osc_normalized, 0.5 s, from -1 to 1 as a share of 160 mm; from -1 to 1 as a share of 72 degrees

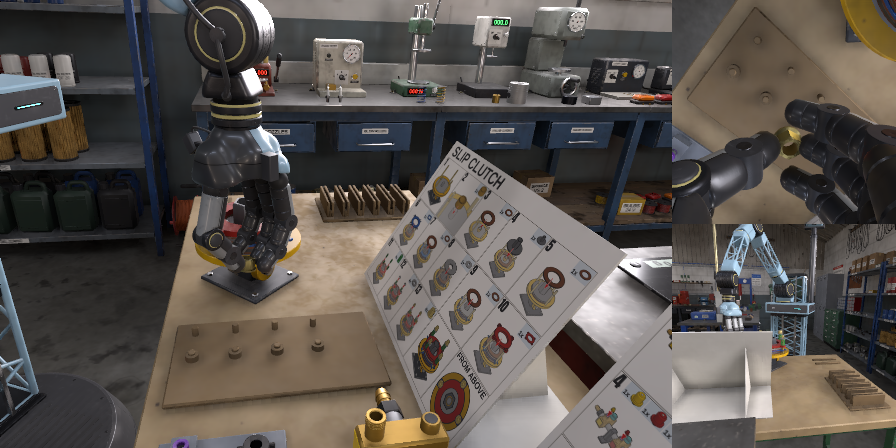R 723 -59 1002, 1 0 -100, 41 91 0, 14, tips 0 -15 175, 30 9 176, 0 22 180, -30 9 175. Base. Camera 990 -570 1308, -24 88 -41, 96 28 4

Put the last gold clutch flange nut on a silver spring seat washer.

[-0.150, 0.649, 0.368, -0.004, 0.001, 0.629, 1.00, 0.000, -0.025, 0.009, 0.000, 0.009, 0.005, 0.000, 0.014, 0.006, 0.000, 0.014, 0.005, 0.000, 0.000, 0.000]
